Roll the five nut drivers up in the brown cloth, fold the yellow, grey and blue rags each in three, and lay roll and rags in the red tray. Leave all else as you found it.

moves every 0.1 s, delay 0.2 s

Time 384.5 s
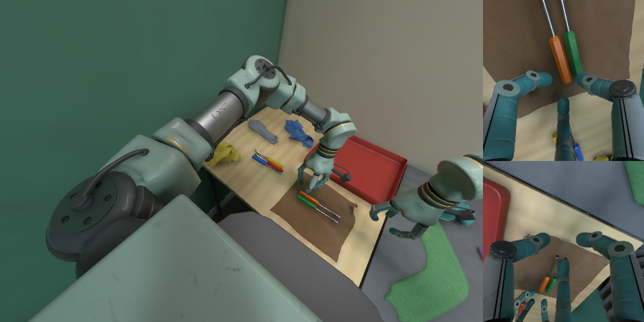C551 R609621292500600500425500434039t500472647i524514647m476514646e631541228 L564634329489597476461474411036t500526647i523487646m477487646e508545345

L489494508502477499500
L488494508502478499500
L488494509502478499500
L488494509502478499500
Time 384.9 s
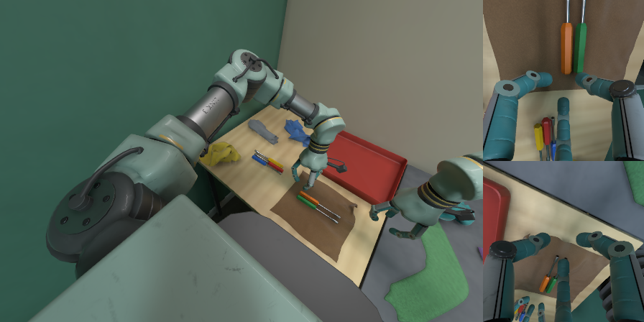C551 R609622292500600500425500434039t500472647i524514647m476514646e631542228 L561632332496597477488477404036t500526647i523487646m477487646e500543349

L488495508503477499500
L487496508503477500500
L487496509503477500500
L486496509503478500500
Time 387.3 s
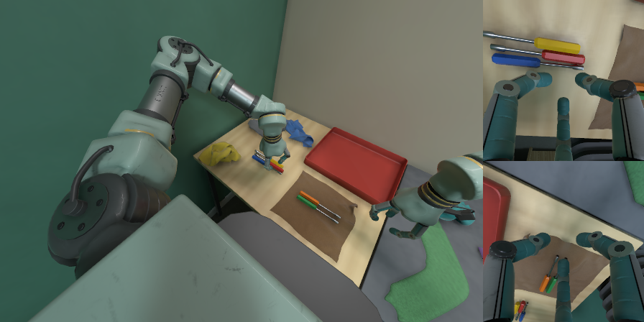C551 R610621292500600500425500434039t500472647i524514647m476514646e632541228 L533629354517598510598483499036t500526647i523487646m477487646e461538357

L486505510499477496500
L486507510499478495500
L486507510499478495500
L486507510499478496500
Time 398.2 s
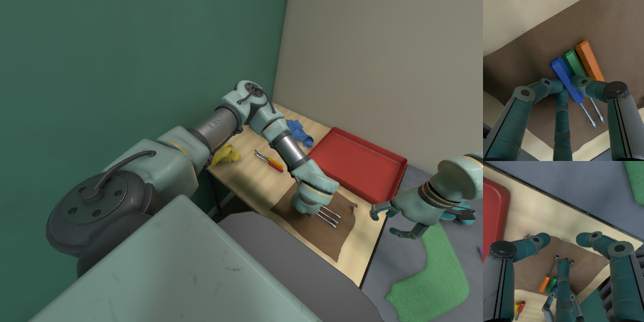C551 R609621292500600500425500434039t500472647i524514647m476514646e631541228 L558642312519596522562471573009t500519646i507494646m494494647e503559348

Li513495500m486495500
Li507497500m492497500
Li502499500m497499500
Lm500500501
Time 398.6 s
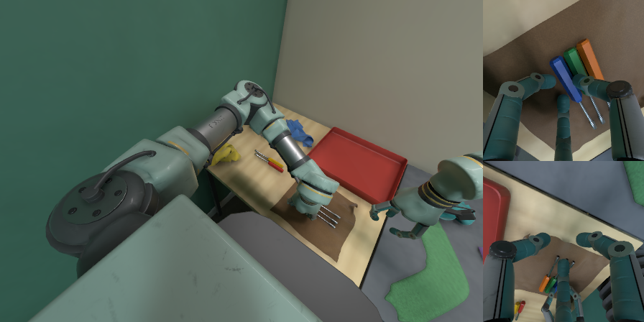C551 R609621292500600500425500434039t500472647i524514647m476514646e631541228 L558642312519596522562471573029t500523646i519489646m481489646e503559348

hold
hold
hold
hold
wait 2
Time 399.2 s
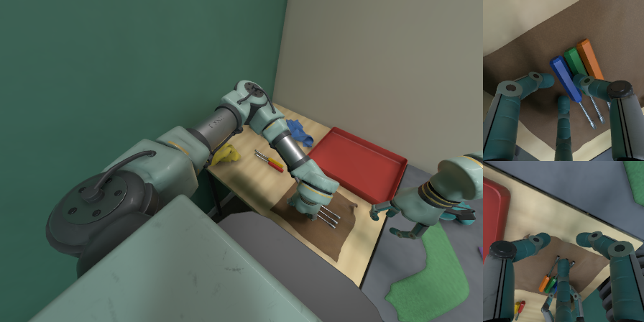C551 R609621292500600500425500434039t500472647i524514647m476514646e631541228 L558642312519596522562471573030t500523646i520489646m480489647e503559348

L498495499
L497490499
L495483503501500499500
L492479509
L487482520502500499500
L483489530502500498500
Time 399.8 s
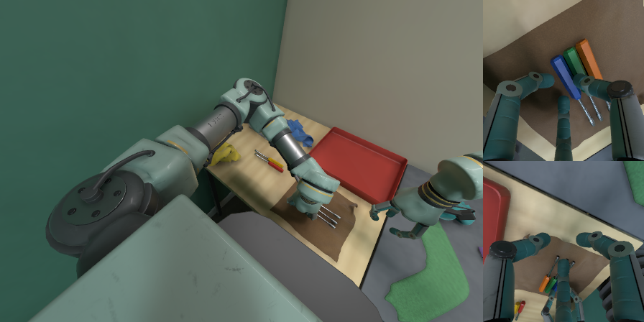C551 R609621292500600500425500434039t500472647i524514647m476514646e631541228 L557639312519596522562471573030t500523646i520489646m480489647e502557348

L480494537502500498500e463489515
L479496540502500498500e460491514
L479495540503501498500
L479496540503501498500
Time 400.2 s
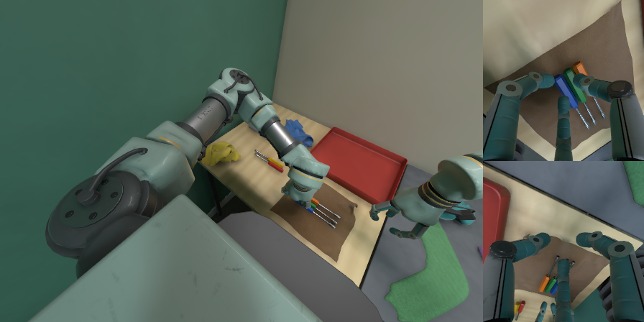C550 R609621292500600500425500434039t500472647i524514647m476514646e631541228 L552635322521595524562468572030t500523646i520489646m480489647e493553353

L479495540503501498500
L479495540502500498500
L479498539502500498500
L480501537502500498500
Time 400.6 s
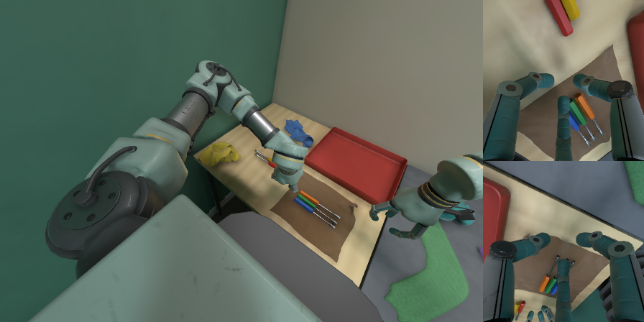C551 R610621292500600500425500434039t500472647i524514647m476514646e632541228 L545634336524593527562464570030t500523646i520489646m480489647e478550357

L482506532
L485509525e479504501
L489510518
L493507511
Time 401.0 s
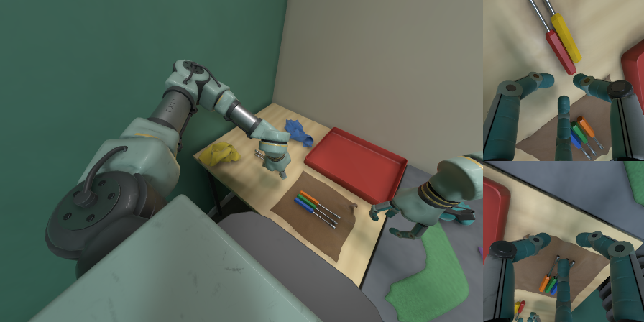C551 R610621292500600500425500434039t500472647i524514647m476514646e632541228 L538634350526592529561462569030t500523646i520489646m480489647e464551358

L495503505
hold
L499499499
hold
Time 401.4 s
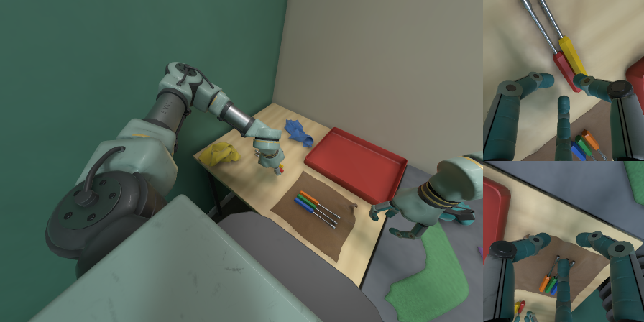C551 R610622292500600500425500434039t500472647i524514647m476514646e632542228 L535637355526592529561461569030t500523646i520489646m480489647e459552358

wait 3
L500499498
L501499498
hold
L500498499
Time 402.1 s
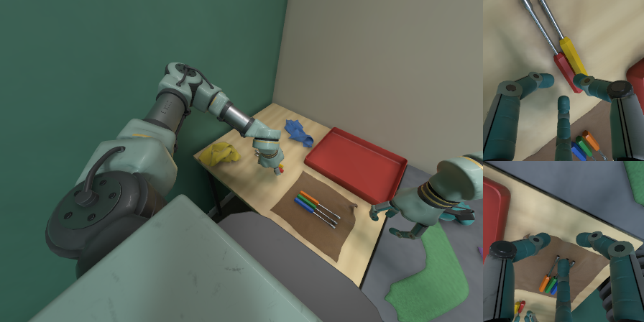C551 R610621292500600500425500434039t500472647i524514647m476514646e632542228 L535638355526592529561461569030t500523646i520489646m480489647e459552358

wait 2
L500501500
L502504501499500501500
L503506502498500502500
L503507503497500502500
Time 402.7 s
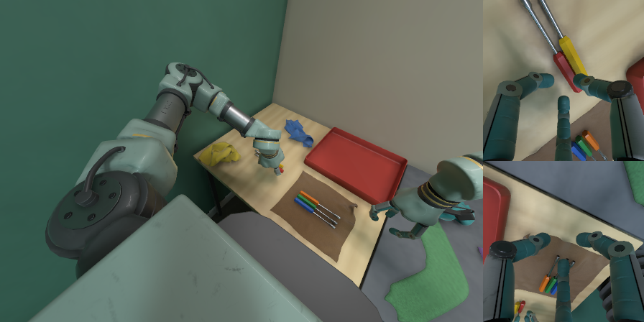C551 R610621292500600500425500434039t500472647i524514647m476514646e632542228 L535638355526592529561461569030t500523646i520489646m480489647e459552358

L502507503498500502500
L502507503498500502500
L502506502498500502500
L502505502498500502500
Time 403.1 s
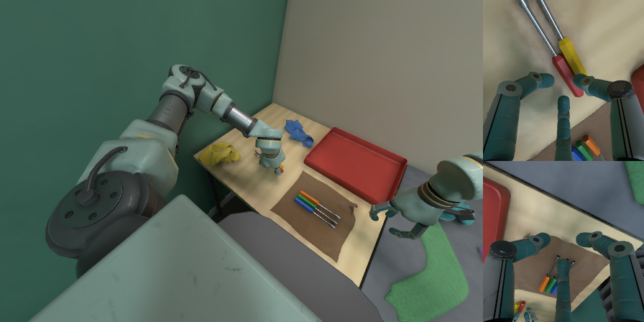C551 R610622292500600500425500434039t500472647i524514647m476514646e632542228 L536641357523594526562465571030t500523646i520489646m480489647e461554358

L502503501
hold
hold
hold
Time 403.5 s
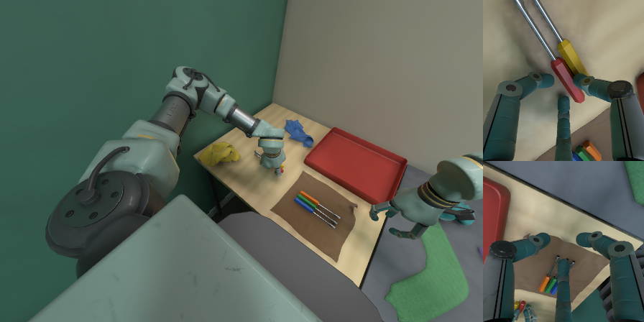C551 R610621292500600500425500434039t500472647i524514647m476514646e632542228 L537643358521595524563468571030t500523646i520489646m480489647e463555358

L499499499t500496500i497501500m505502499
hold
Lt500496501i497502501m505503500
Lt500501500i497502500m504502500
Li496502500m504502500
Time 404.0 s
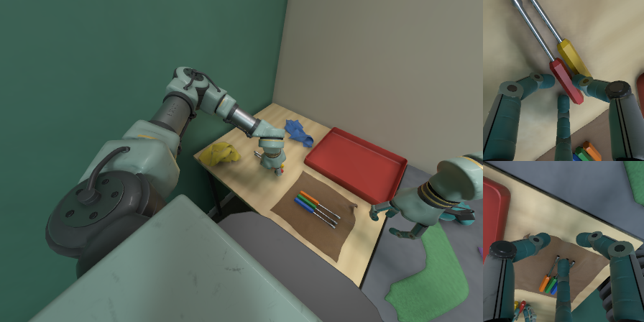C551 R610621292500600500425500434039t500472647i524514647m476514646e632542228 L537643358521595524563468571025t500521646i518489646m483490646e463555358

Li495502500m505503500
Li496502500
Li496503500m504503500
Li496503500m505503500
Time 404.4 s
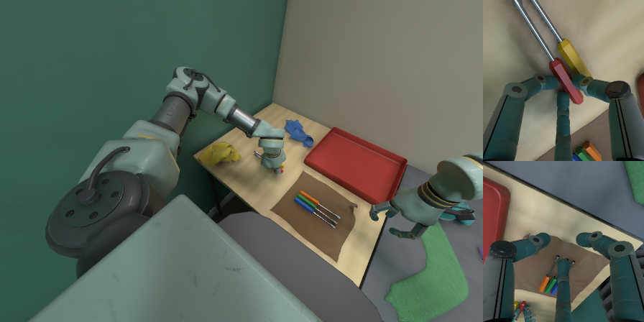C551 R610621292500600500425500434039t500472647i524514647m476514646e632542228 L537643358521595524563468571020t500522647i514492646m487492647e463555358

Li496503500m505503499
Li495503500m505504499
Li495503500m506504499
Li495503500
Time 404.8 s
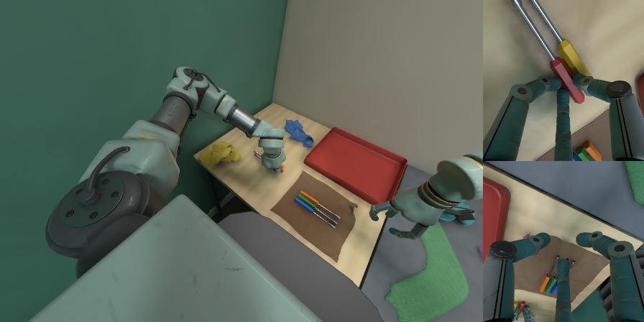C551 R610621292500600500425500434039t500472647i524514647m476514646e632542228 L537643358521595524563468571014t500523647i510494647m491494647e463555358

Lt500496499i495503497m504503497
L498495498t500490496i488507492m511506492
L498490496t500485493i482510486m517510487
L498481492t500484493i482511486m518511486
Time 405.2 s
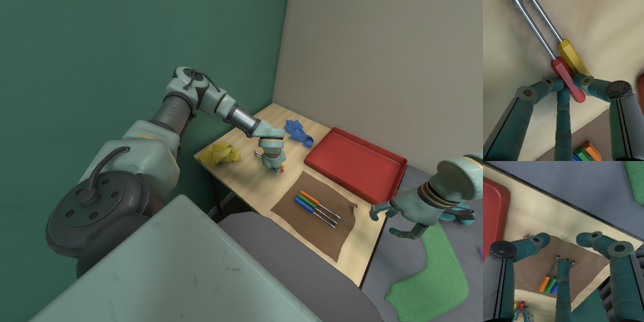C551 R610621292500600500425500434039t500472647i524514647m476514646e632542228 L537643358521595524563468571010t500523647i507496648m494496647e463555358

L500475486i482511486m518511486
L509476475e517485499
L519483464t500490496i486509490m514510490
L527488456t500494498i492506494m509507494
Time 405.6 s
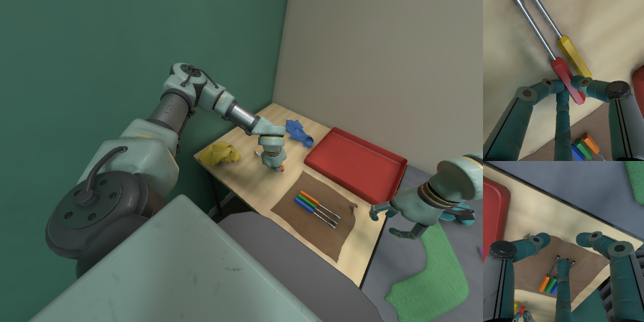C551 R610621292500600500425500434039t500472647i524514647m476514646e632542228 L536638355521595524563468571007t500520645i505495647m495495646e462552358

L530491454t500496499i494505496m506505496
L532493454
L533495454
L534497455499501500500e553503485
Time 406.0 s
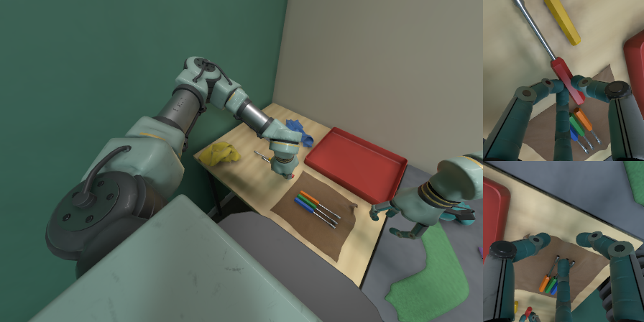C551 R610621292500600500425500434039t500472647i524514647m476514646e632541228 L545633342521595524563468571008t500520646i506495647m495495647e475549357

L535499457e553502482
L536501458
L535501458500501500500
L534502458
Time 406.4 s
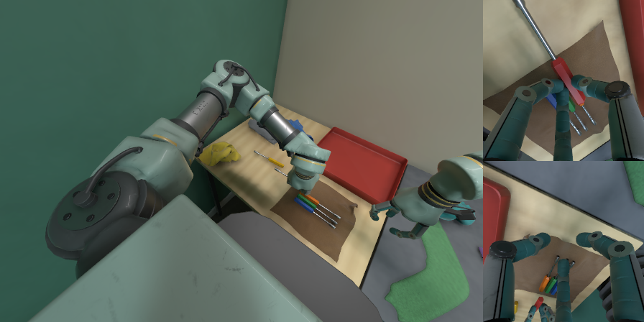C551 R609621292500600500425500434039t500472647i524514647m476514646e632541228 L557632326521595523563469571008t500520646i506495647m494495647e494549352

L533502461
L529504466500501499500
L523506473
L516507481
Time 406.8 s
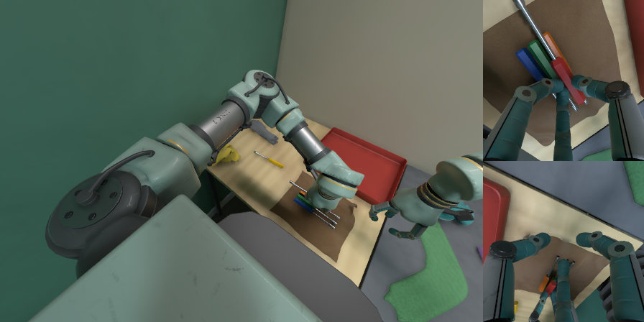C551 R609622292500600500425500434039t500472647i524514647m476514646e631542228 L570634311521595523564469570008t500520646i506495647m494495647e511552344

L510506488
L505503495
hold
hold
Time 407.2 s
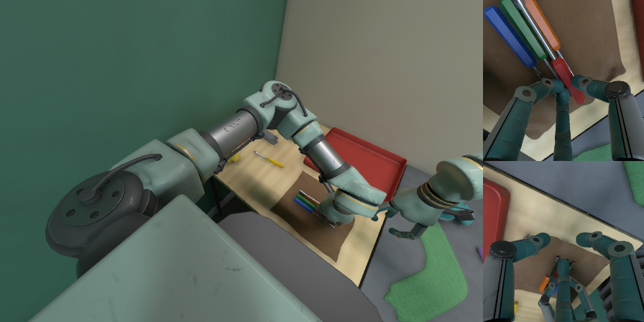C550 R609622292500600500425500434039t500472647i524514647m476514646e631542228 L577637304521595523564469570008t500520646i506495647m494495647e519555338

hold
hold
hold
L498499500
L497499500
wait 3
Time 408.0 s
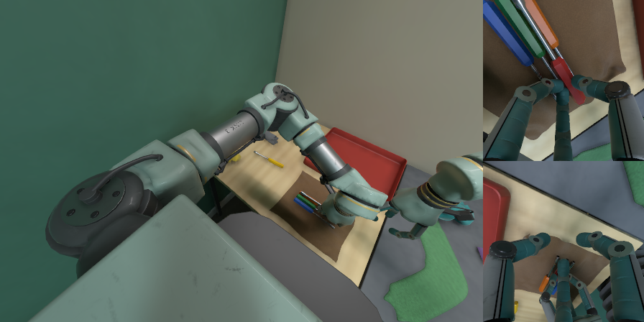C550 R609622292500600500425500434039t500472647i524514647m476514646e631542228 L578637303522595523564468570008t500520646i506495647m494495647e520556337

L499501500
L499504500
L499507500
L499508500
L499507500
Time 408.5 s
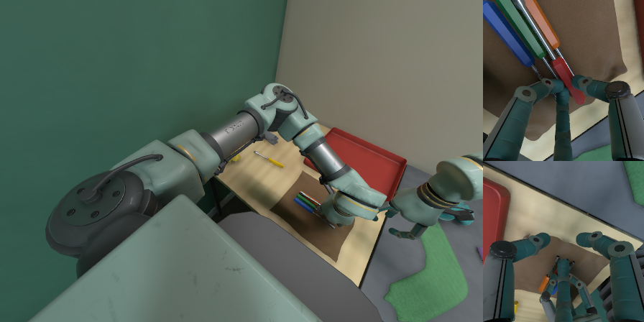C550 R609622292500600500425500434039t500472647i524514647m476514646e631542228 L578638303522595523564468570008t500520646i506495647m494495647e520556337

L498506500
L498503500
hold
hold
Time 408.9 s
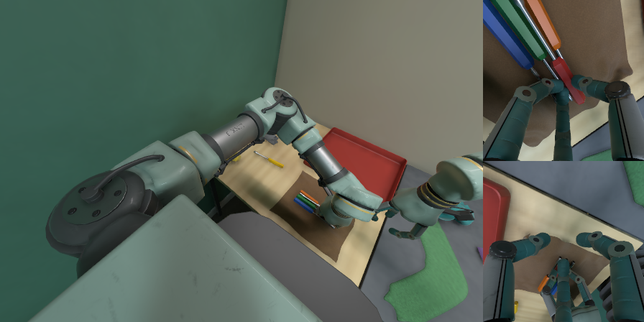C551 R609622292500600500425500434039t500472647i524514647m476514646e631542228 L578641303522595523564468570008t500520646i506495647m494495647e520559337

hold
hold
Lt500497499i498502497m502503497
Lt500499500i506498499m493498499
Lt500501501i511495500m488494500
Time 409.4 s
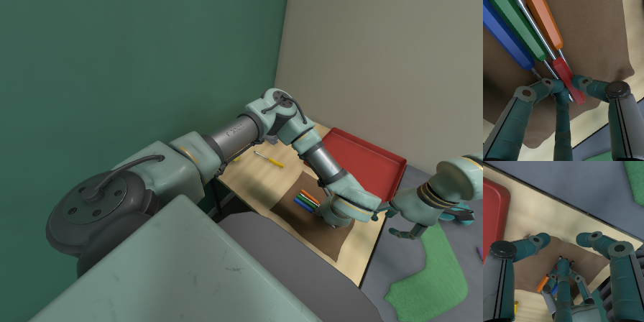C550 R609622292500600500425500434039t500472647i524514647m476514646e631542228 L578641304522595523564468570008t500520646i506495647m494495647e520559337

Li512495500m487494500
Lt500501500m489495501
Lm495498501
Li501499501m499500501
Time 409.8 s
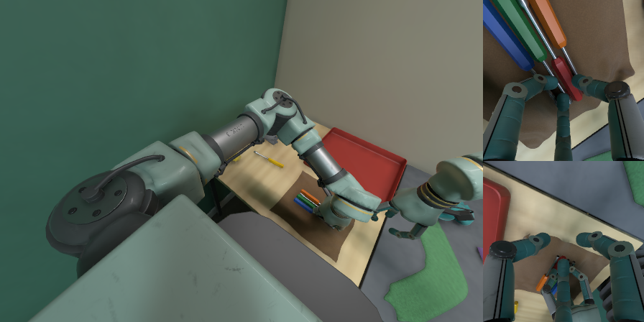C550 R609622292500600500425500434039t500472647i524514647m476514646e631542228 L578641304522595523564468570024t500521647i516491646m484490646e520559337

L499499500
hold
hold
Lm501500499
hold
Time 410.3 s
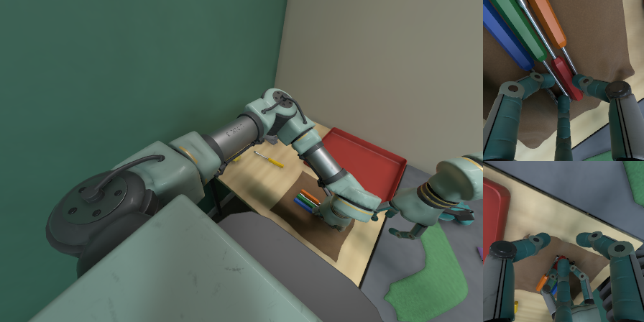C550 R609622292500600500425500434039t500472647i524514647m476514646e631542228 L578641304522595523564468570028t500522646i519489647m481489647e520559337

hold
L498494499t500504500i504498499m496498500
L497488499
L493481503
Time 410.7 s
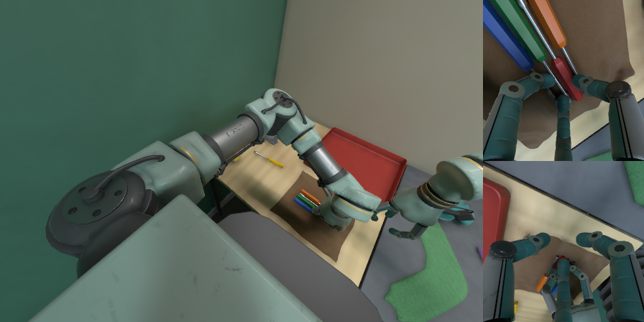C550 R609622292500600500425500434039t500472647i524514647m476514646e631542228 L578641304522595523564468570027t500522646i519489647m482490646e520559337

L488478510500499500500i502499500
L480482524500498500500m499499500
L474489536500497500500
L470495545500497500500
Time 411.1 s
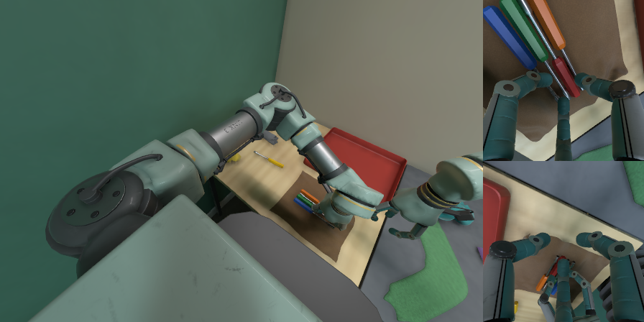C550 R609622292500600500425500434039t500472647i524514647m476514646e631542228 L576636305522595523564468570035t500526647i522487646m478488646e518555339

L469497547500497500500e457493526
L468496547
L468496547500497501500
L468496547500497501500
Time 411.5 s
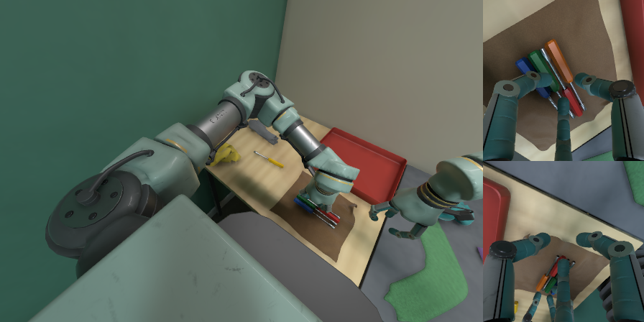C551 R609622292500600500425500434039t500472647i524514647m476514646e631542228 L566634319521595524561468572036t500526646i522487646m478487646e504552348

L469497548500497501500
L469497548500497500500
L469497547500497500500
L469499546500497500500
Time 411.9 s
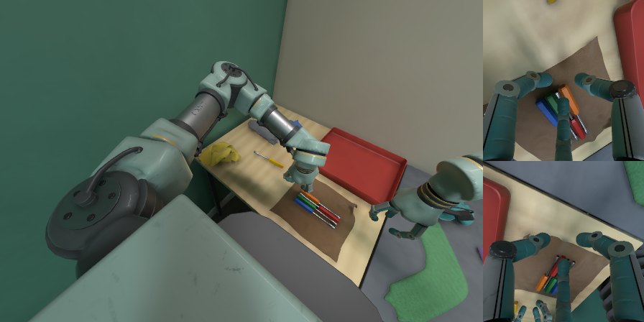C551 R609622292500600500425500434039t500472647i524514647m476514646e632542228 L555633336519595524559469574036t500526646i522487646m478487646e488550354

Re499501503 L470502543e462500505
L473508536e470504503
L478511529e477507502
L484511519e484509501
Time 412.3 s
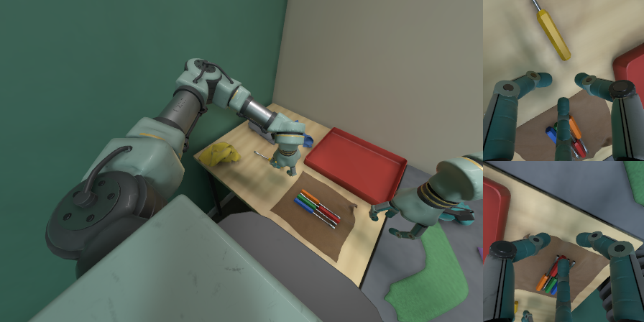C551 R610622292500600500425500434039t500472647i524514647m476514646e632542228 L544633353518595524557469576036t500526646i522487646m478487646e471550358

L490506513e491506501
L495503506e497503500
hold
hold
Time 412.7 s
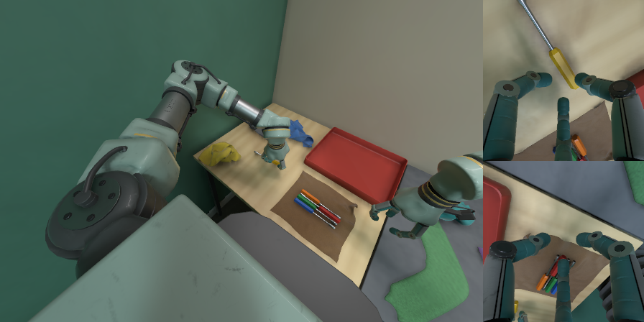C551 R610621292500600500425500434039t500472647i524514647m476514646e632541228 L538636361518595524557469576036t500526647i522487646m478487646e464551358

hold
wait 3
L500499498
hold
L500499498
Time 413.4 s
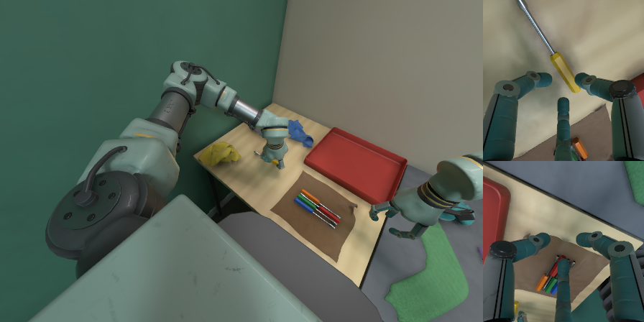C551 R610622292500600500425500434039t500472647i524514647m476514646e632541228 L538637362518595525557469576036t500526647i522487646m478487646e463551358

hold
hold
L501502500498500501500
L502505502497500502500
L503509504495500504500
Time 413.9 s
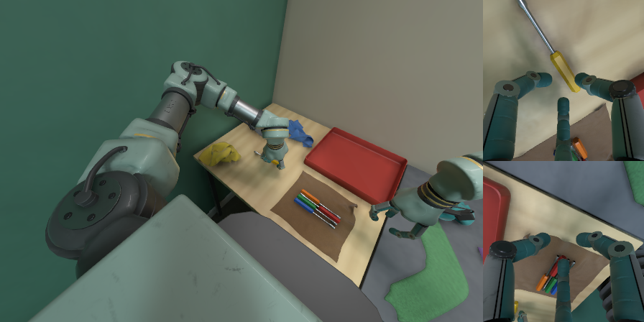C551 R610622292500600500425500434039t500472647i524514647m476514646e632541228 L538637362518595525557469576036t500526647i522487646m478487646e464551358

L502511505494500505500
L502511504494500504500
L502509504495500503500
hold
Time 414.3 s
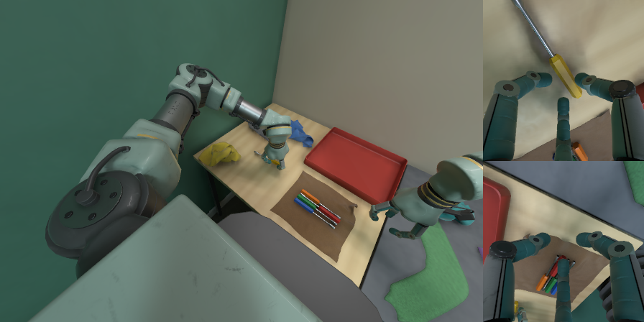C551 R610622292500600500425500434039t500472647i524514647m476514646e632541228 L539641364514597518558477578036t500526647i522487646m478487646e466553358

hold
hold
hold
hold
hold
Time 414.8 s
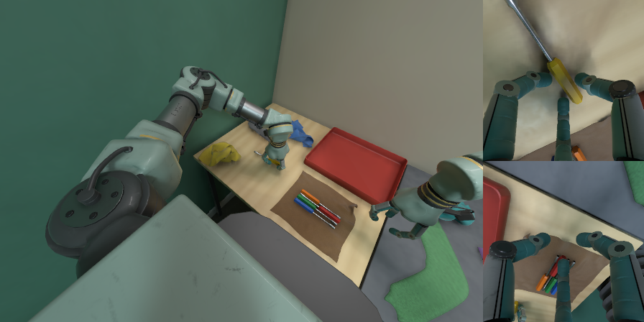C551 R609622292500600500425500434039t500472647i524514647m476514646e632541228 L539643364512598515558481579036t500526647i522487646m478487646e468554358

L499499500
hold
hold
L499499499
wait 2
Lt500495500i497502500m504502500
hold
Lt500495500i496502500m504502500
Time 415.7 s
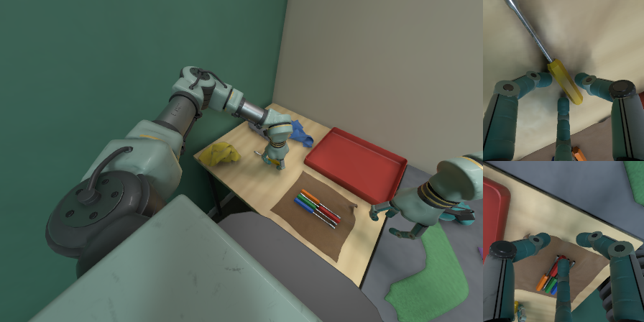C551 R610622292500600500425500434039t500472647i524514647m476514646e632541228 L539643365512598515558481579036t500526646i522487646m478487646e468554358

Lt500495500i496502500m504502500
Lt500495500m504502500
Lt500495500i496502500m504503500
Lt500501500i496502500m504503500
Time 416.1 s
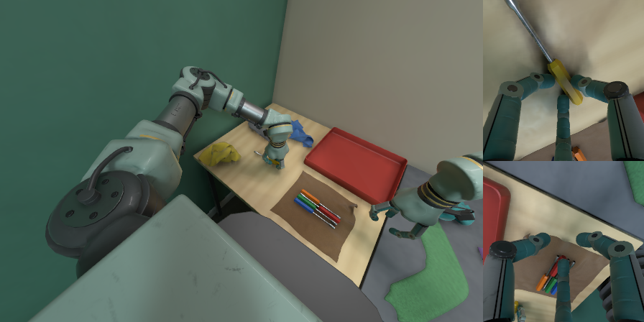C551 R610622292500600500425500434039t500472647i524514647m476514646e632541228 L539643365512598515558481579024t500519647i518490646m482489646e468554358

Lt500501500m504503500
Li496503500m505503499
Li496503500m505503499
Li496503500m505503499
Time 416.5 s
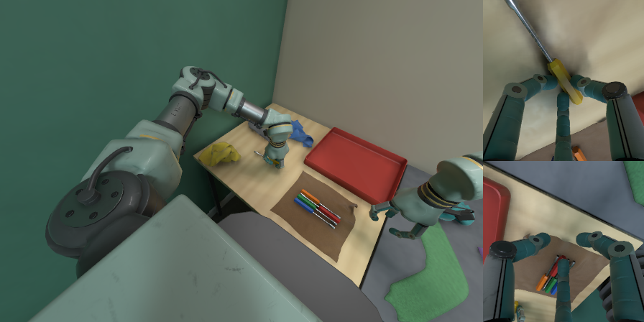C551 R610622292500600500425500434039t500472647i524514647m476514646e632541228 L539643365512598515558481579020t500519647i515491647m486491647e468554358

Li495503500m504503500
Li495503499m504503500
Li495504499m504503500
Li494504499m505504499
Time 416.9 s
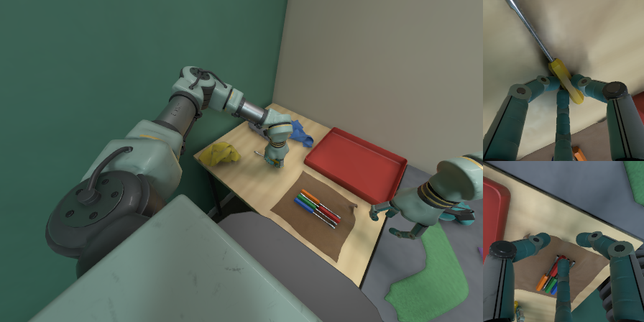C551 R610622292500600500425500434039t500472647i524514647m476514646e632541228 L539643365512598515558481579015t500520648i511493647m490493647e468554358

Lm505504499
Li495504499m505504499
Lt500491496i493505495m508505495
Lt500485494i486509490m514509490
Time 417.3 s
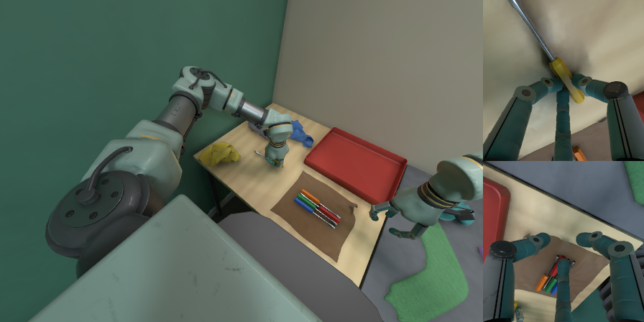C551 R610622292500600500425500434039t500472647i524514647m476514646e632541228 L539643365512598515558481579010t500521648i507495648m493495648e468554358

Lt500481491i481512485m519512485
Li482512486
hold
hold
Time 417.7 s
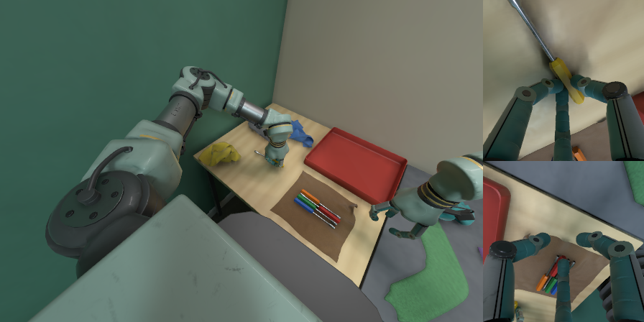C551 R610622292500600500425500434039t500472647i524514647m476514646e632541228 L539643365512598515558481579007t500519647i506494647m495494647e468554358

hold
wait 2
L499494497
L499488495
L501479491
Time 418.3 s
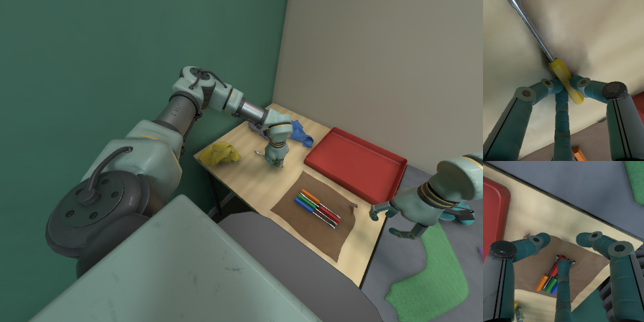C551 R610622292500600500425500434039t500472647i524514647m476514646e632541228 L539643365512598515558481579007t500518646i506494647m495494647e468554358

L504474485500501500500
L512475474500502500500
L520482462500503500500
L527488454500503500500e536491495
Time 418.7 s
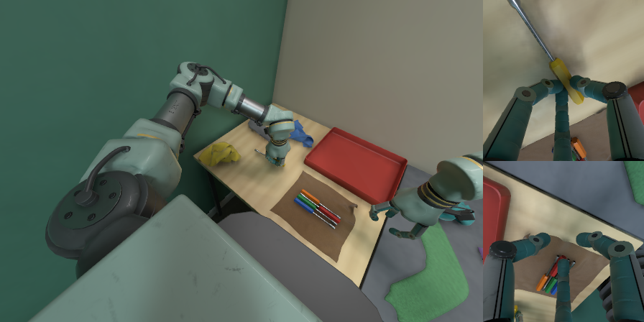C551 R610622292500600500425500434039t500472647i524514647m476514646e632541228 L539637362512598515558481579007t500518646i506494647m495494647e468551358

L530491452500503501500e542495493
L531492452500504501500e544496491
L532493452500504500500e544499489
L532497453500504500500
